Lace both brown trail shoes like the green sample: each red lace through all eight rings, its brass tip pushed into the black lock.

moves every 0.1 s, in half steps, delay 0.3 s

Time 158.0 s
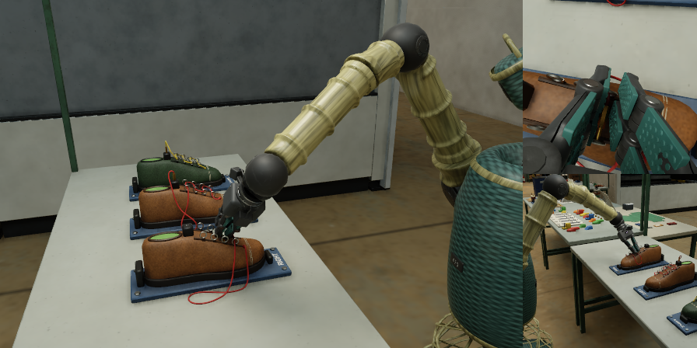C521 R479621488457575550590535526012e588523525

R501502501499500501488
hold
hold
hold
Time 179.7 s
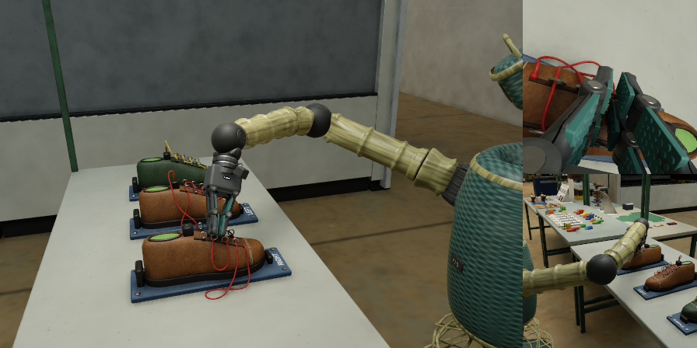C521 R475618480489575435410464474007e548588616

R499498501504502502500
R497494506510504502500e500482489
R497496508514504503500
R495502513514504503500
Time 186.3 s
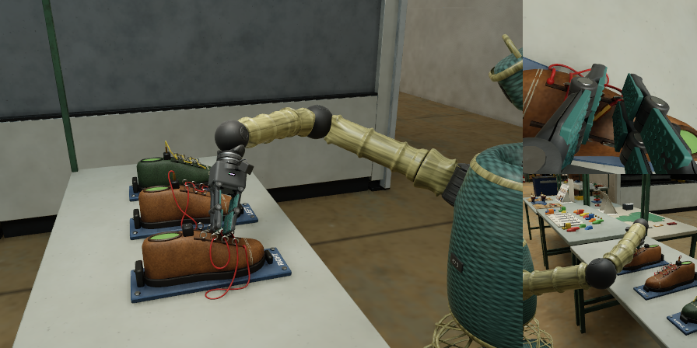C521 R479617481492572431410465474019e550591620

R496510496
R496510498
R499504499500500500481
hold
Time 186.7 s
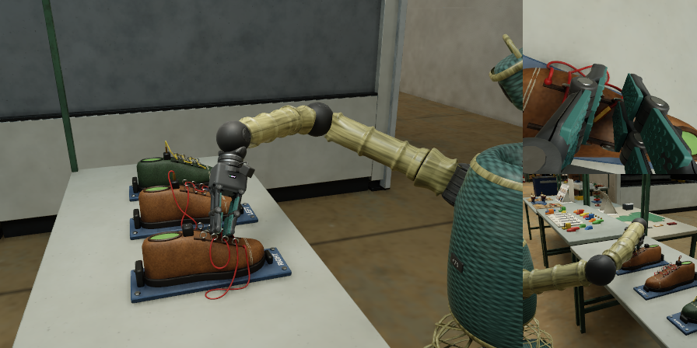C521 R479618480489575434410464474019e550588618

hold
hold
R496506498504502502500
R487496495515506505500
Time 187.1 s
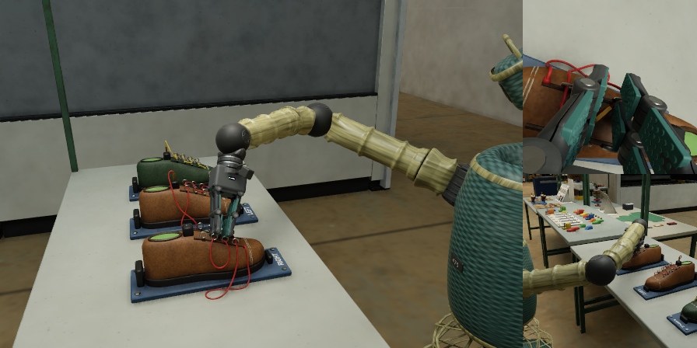C521 R478619480489575434410464474008e549588618

R480488494527510508500e498444455
R486490494522508506500e499458465
R496494498508504503500
hold
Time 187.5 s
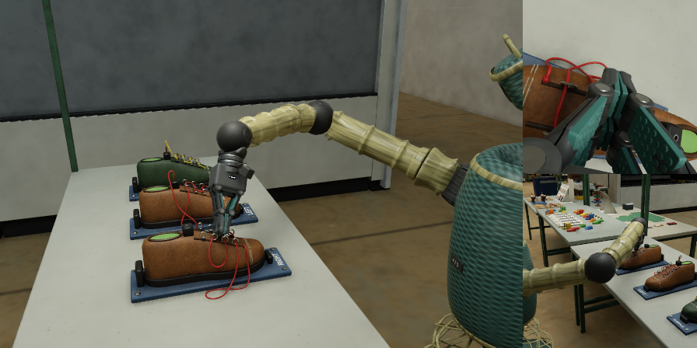C521 R478618480488576437410464474000e550585616

hold
R502498496
R500500500
hold
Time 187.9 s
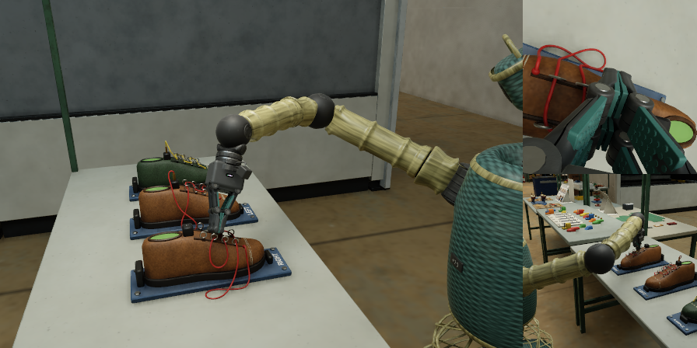C521 R476617480482583447410464474000e550579612

R500500500
hold
hold
R506494503493498498518
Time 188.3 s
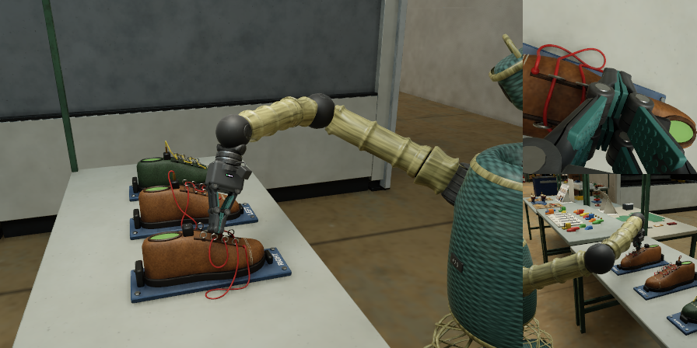C521 R475617480482583447410464474000e550579612

R510492507486494494500
R515498510482492492500
R518506508482492495500
R515506505487496498500
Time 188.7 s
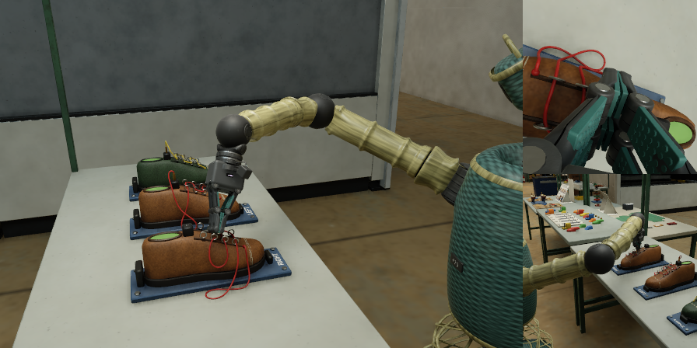C521 R476616480483582445410464474000e550580613

hold
hold
hold
R497504497501498499500
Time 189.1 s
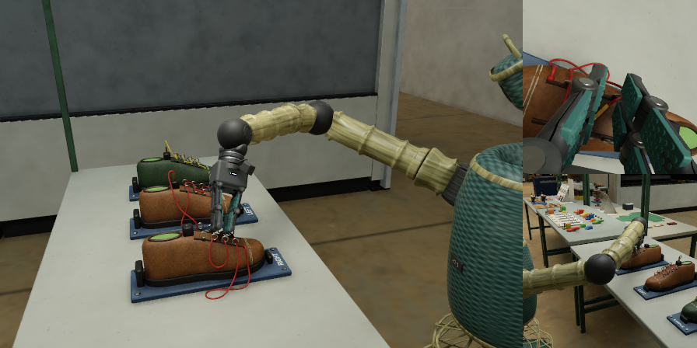C521 R479617482489575435410464475018e551587619

R494508494
R494510494
R494510497500500500497
R493506498
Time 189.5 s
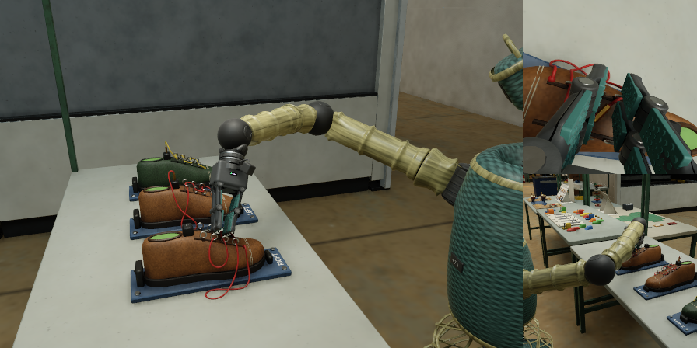C521 R479617482489575435410464474018e550587619

R490500496500500500494
R489496494
R489498494
R493500496
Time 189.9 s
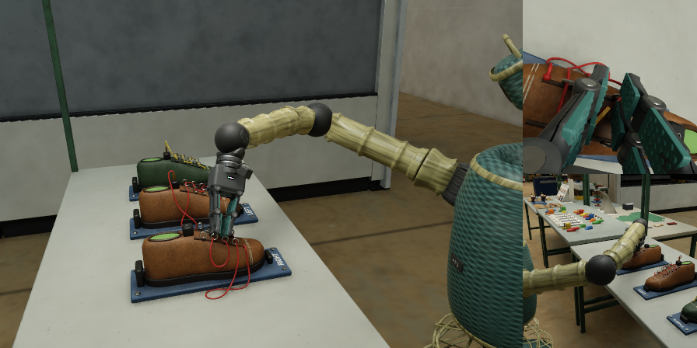C521 R478619481490575435410465474015e549588618

R496502496
R497504497
hold
hold
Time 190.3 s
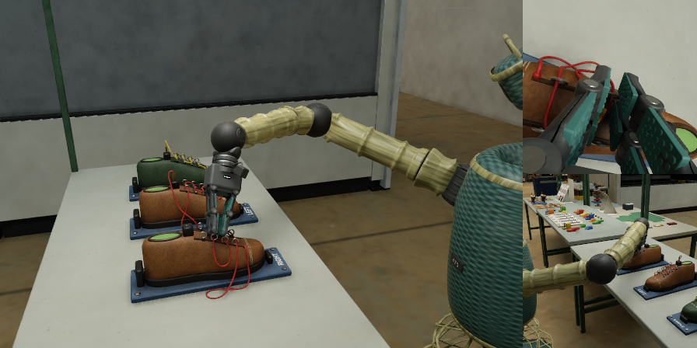C521 R476618480490575435410465474012e548588616

hold
hold
hold
R500500500
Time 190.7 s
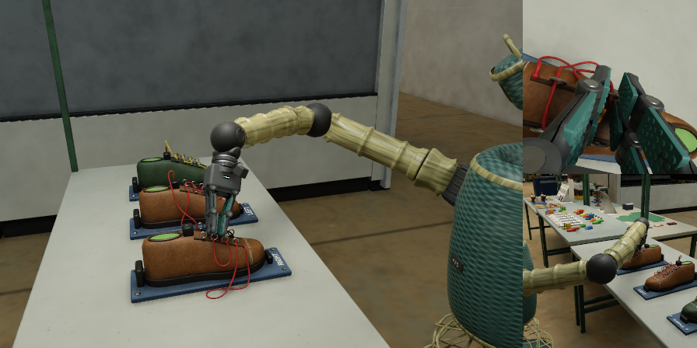C521 R476618480490575435410465474012e548588616

R500498500e499508501
R500498500
R499496499
hold
hold
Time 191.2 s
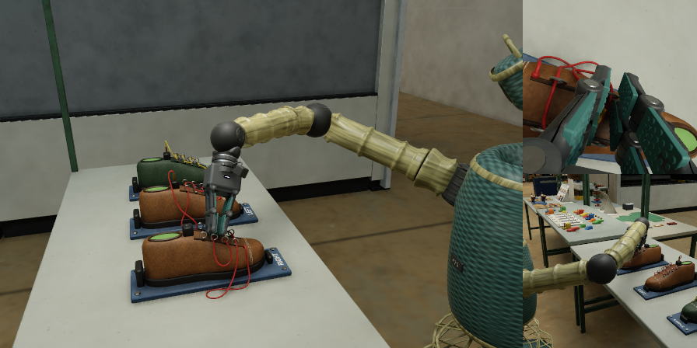C521 R475618480490575435410465474012e548589616

hold
hold
hold
R499498499493498498500
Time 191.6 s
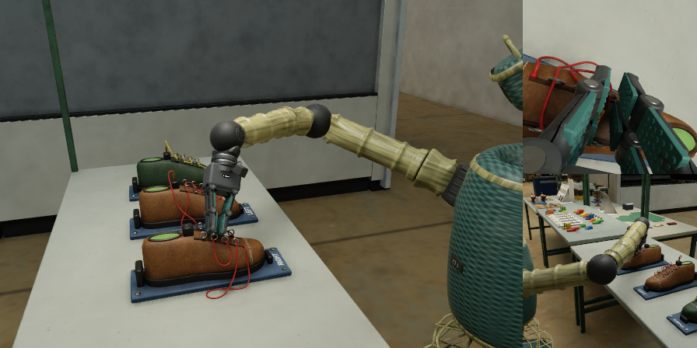C521 R475618480490575435410465474012e548589616

R496498498486496497500
R490498498
R490496496500500500500
R493498493507502502500
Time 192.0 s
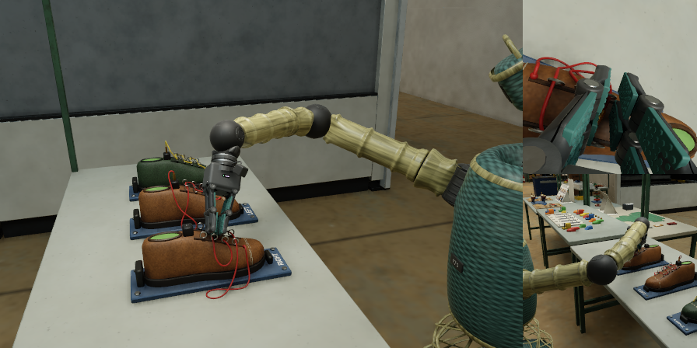C521 R475617480490574433410465474012e548590616

R496506496511504503500
hold
hold
hold
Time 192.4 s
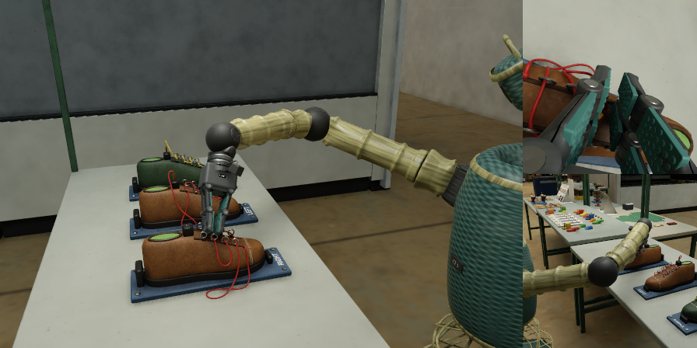C521 R473617479491573432410465474012e547591615

hold
hold
hold
R503504506496500498500
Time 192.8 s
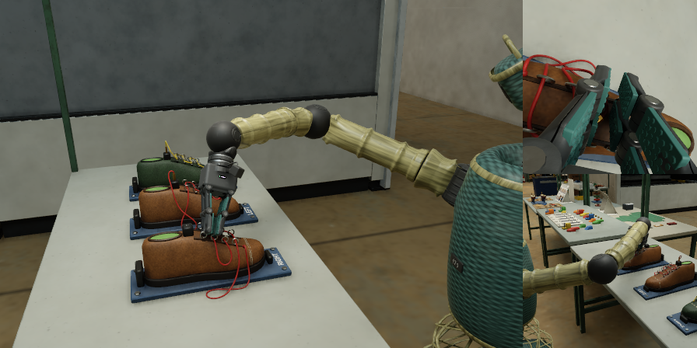C521 R473617479490575434410464474012e547589614

R507504510490498498500
R511506512
R513508505
R510506499
hold
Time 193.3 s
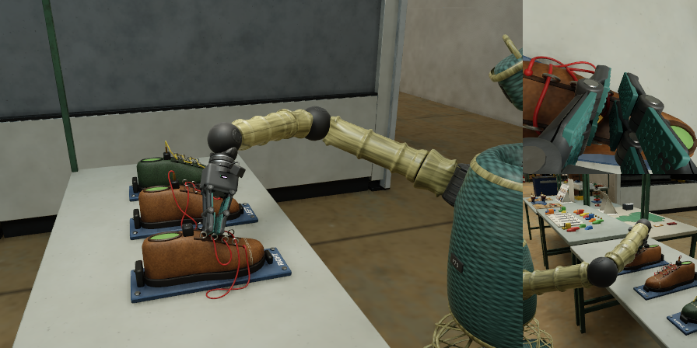C521 R474618480491572431410464475012e548591617

hold
hold
hold
R501504507497498497500
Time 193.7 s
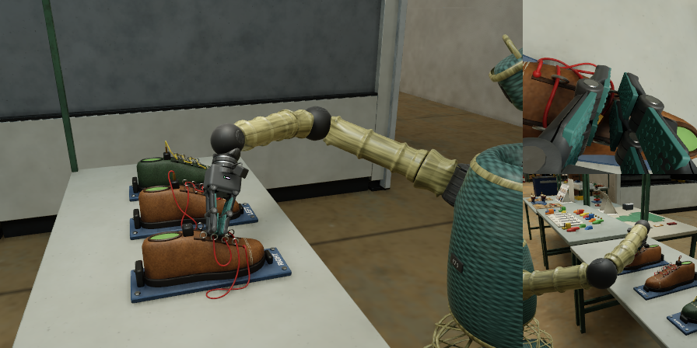C521 R476619481490572431410464475012e549592619

R502504514493496496500
hold
hold
hold
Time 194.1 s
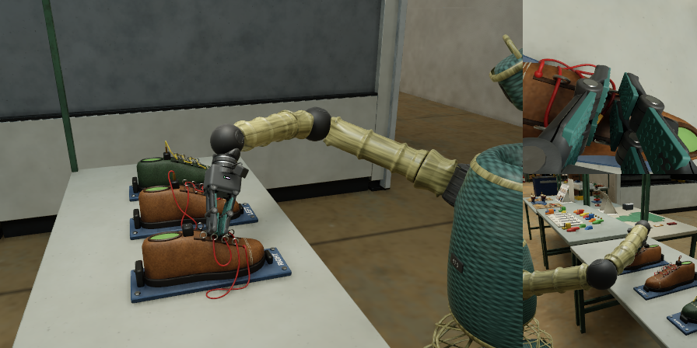C521 R476619481492570429410464474013e549592619

R499502501
hold
hold
hold
hold
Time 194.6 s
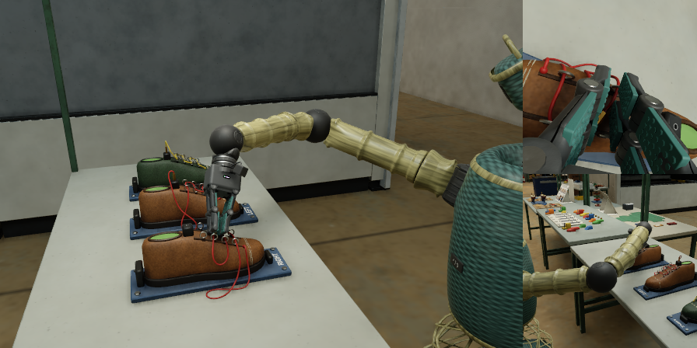C521 R476619483493570428410464474012e549594621

R500504500506502500500
R500504500510504502500
hold
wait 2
R500504500501500499488
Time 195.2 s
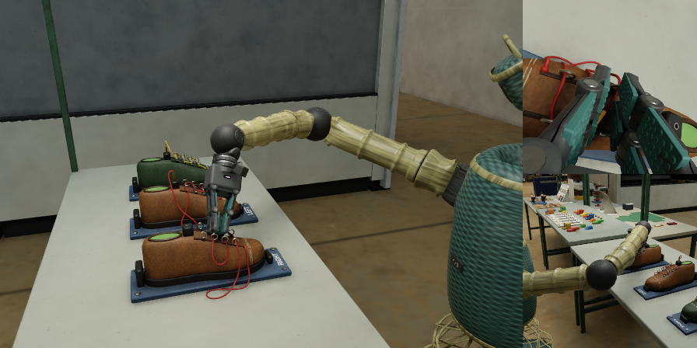C521 R476619483492572431410465474012e549592620

hold
hold
R499502499
R499502499497500500500
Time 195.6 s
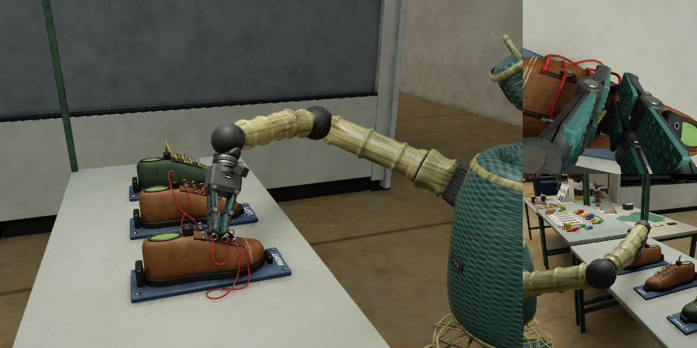C521 R476619483491573432410465474010e549591620

R500500497494498500500
R500500494493496498500
R502498490e494516500
R502498487
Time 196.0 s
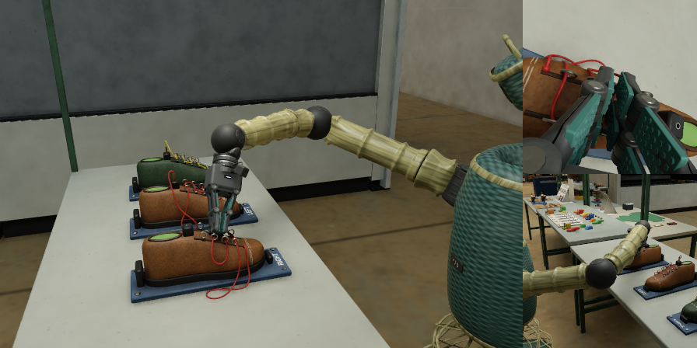C521 R476619483492572431410465474006e549592620

hold
hold
hold
hold
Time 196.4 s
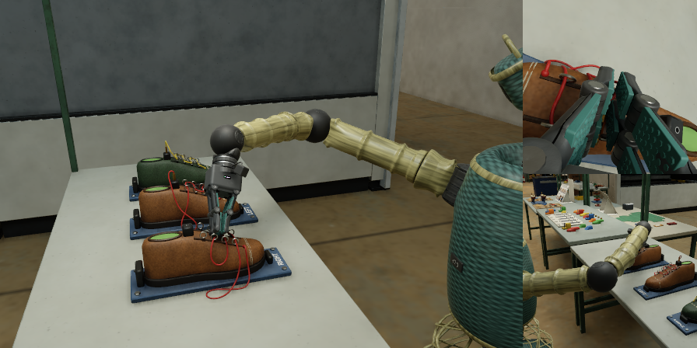C521 R477619482493570429410465474006e549594620

R504498496496500498500
R507494493492498500500
R507490493487494498500
R504488493487494495500
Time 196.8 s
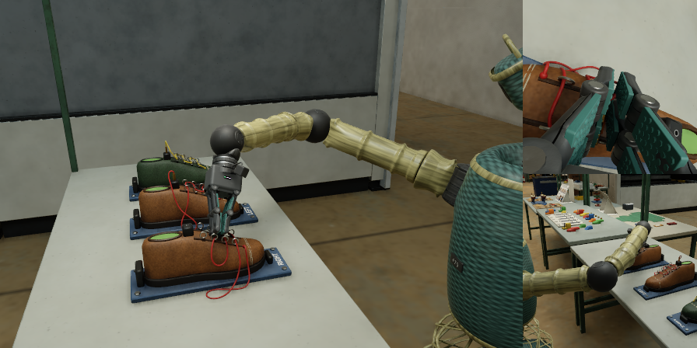C521 R477619481493570429410465474006e548594620

R495488491496498498500
R486490491506502503500
R490492493
R497498497503502500500
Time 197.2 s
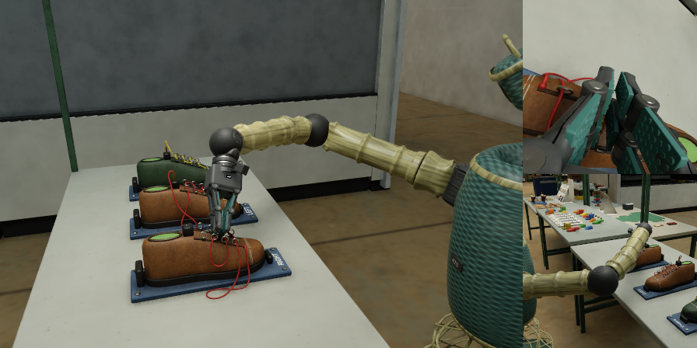C521 R478617480497564424410465474006e548598621

hold
hold
hold
R498502504507502502500
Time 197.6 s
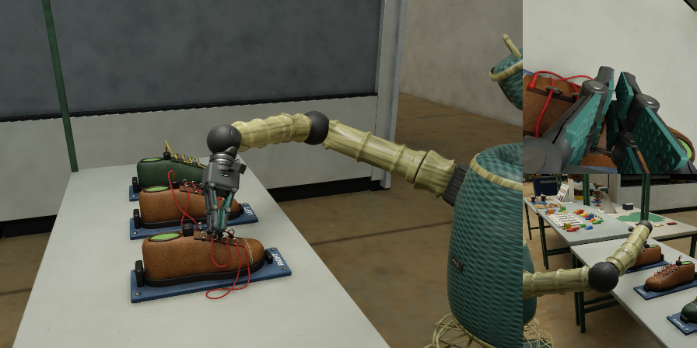C521 R476616479495566425410465474006e547596619

R497504508514506506500
R497504506521508508500
R497506506524508508500
R496506504524510508500e505458479
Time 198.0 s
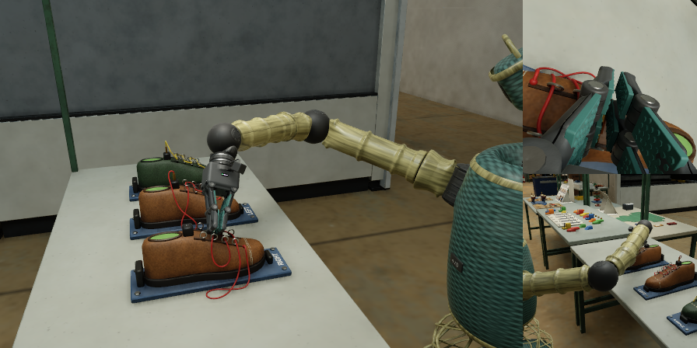C521 R475616480494569428410465474006e548594618

R497504506522510506500
R497504503517506503500
R499502501511504503500
hold
